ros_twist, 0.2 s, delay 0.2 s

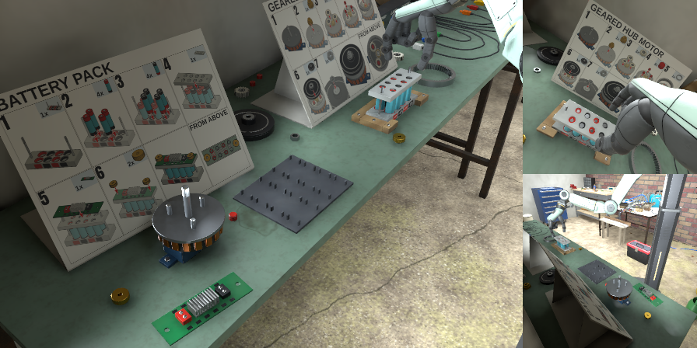R 646 227 128, -9 6 -99, 54 84 0, 44, tips 19 13 149, 19 99 150, 8 53 90, -13 48 80. Base. Camera -537 393 642, 79 12 -60, 14 -99 -1

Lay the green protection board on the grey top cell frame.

twist: {linear: {x: -0.164, y: 0.082, z: -0.005}, angular: {x: 0.02, y: 0.00, z: -0.02}}
gripper: {position: 0.028}
thumb: {thumb_x: 0.000, thumb_y: 0.035, thumb_z: 0.000}
index: {index_x: 0.000, index_y: -0.032, index_z: 0.000}
middle: {middle_x: 0.000, middle_y: 0.000, middle_z: 0.000}
ring: {ring_x: 0.000, ring_y: 0.000, ring_z: 0.000}
cmd_vel: {linear: {x: 0.000, y: 0.000}, angular: {z: 0.00}}
